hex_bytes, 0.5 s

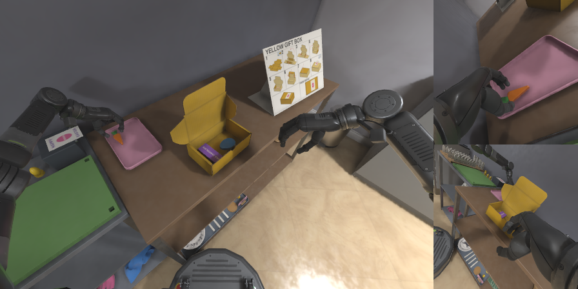R 235 423 340, -30 95 -8, -91 -26 33, 41, tips 15 19 125, 21 74 126, 4 75 125, -12 74 122, -27 77 110. L -432 530 503, 1 100 0, -75 1 -67, 39, tips 15 -20 124, 24 -74 126, 6 -74 125, -10 -40 66, -22 -39 60. Base. Head 0 49. Camera 1395, 0 77 63, 100 0 0

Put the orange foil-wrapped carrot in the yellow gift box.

8017FD7FF8008008009258008008008008008008008008008008008008008008007FC7E691E7E97FA81194D800800800800800800800800800800800800800800800800800800800800
